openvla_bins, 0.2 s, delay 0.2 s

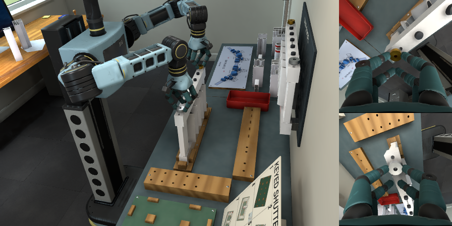R 48 -30 1079, 14 78 61, -83 -23 50, 23, tips 18 -20 131, 19 20 131, -19 12 129, -19 -12 129. L 127 -221 1348, 6 78 62, -85 36 -38, 18, tips 19 17 130, 19 -17 131, -19 -6 126, -19 5 126. Base. Camera 834, -10 -82 -56

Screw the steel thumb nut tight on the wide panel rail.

129 132 123 137 201 177 19 128 128 128 127 129 128 128 129 129 128 127 129 134 129 126 137 201 177 7 128 128 128 128 128 128 128 128 128 128 128 128 128 128 128
